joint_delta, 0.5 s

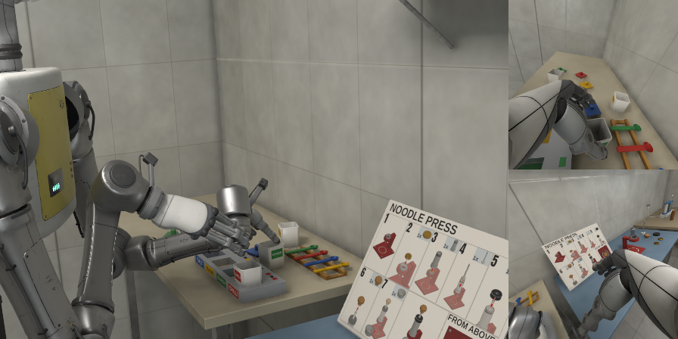R joints 14 2 -72 133 -40 -105 108, 405 73 222, 41 59 -69, 82 -57 0, 104, tips 9 -10 133, 25 112 135, 6 113 135, -11 113 131. L joints 3 15 -11 108 -41 -103 139, 506 465 95, 60 38 -70, 54 -84 1, 86, tips 10 0 134, 25 -102 135, 6 -102 135, -11 -102 131. Torso joints 792. Base. Camera 464 -1138 612, 1 98 -21, 100 -3 -6

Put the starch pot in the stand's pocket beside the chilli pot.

R499501500500501502501500t500500500i500500500m500500500r500500500 L502476522462478542498493t501496500i500506500m500506500r500505500
